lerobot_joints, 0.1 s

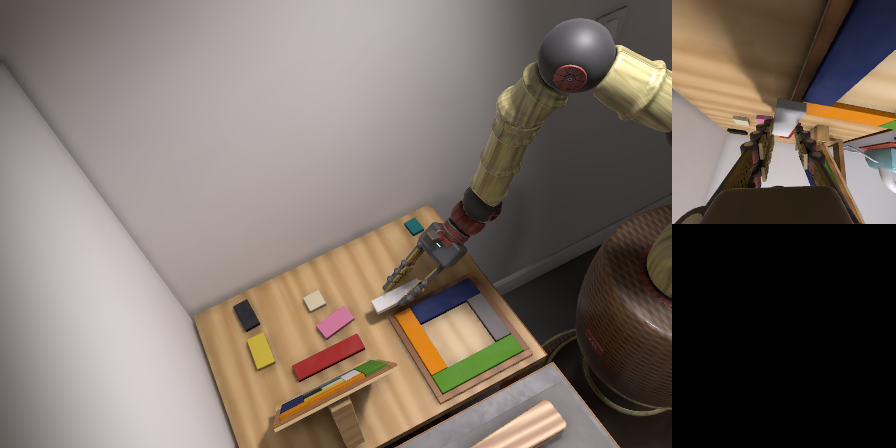R joints 40 25 30 114 123 45 0, 570 -235 76, 78 13 -62, -29 94 -16, 33. Torso joints 181. Base. Camera 760 414 1239, -8 -61 -79, -94 31 -14
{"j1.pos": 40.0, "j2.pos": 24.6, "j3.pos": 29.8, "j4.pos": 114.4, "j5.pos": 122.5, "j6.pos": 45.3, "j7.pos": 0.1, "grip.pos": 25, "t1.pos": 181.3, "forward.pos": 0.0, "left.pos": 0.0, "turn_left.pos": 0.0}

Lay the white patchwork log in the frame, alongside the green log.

{"j1.pos": 37.2, "j2.pos": 20.3, "j3.pos": 33.3, "j4.pos": 121.7, "j5.pos": 130.1, "j6.pos": 49.1, "j7.pos": -6.7, "grip.pos": 18, "t1.pos": 179.3, "forward.pos": -0.1, "left.pos": 0.0, "turn_left.pos": 0.0}
